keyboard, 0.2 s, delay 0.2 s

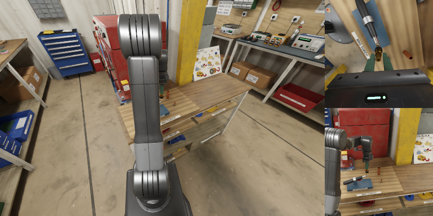R -6 467 663, 0 100 0, -18 0 98, 21. Camera 1524, 0 69 73, 100 0 0

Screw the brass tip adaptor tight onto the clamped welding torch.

> q24
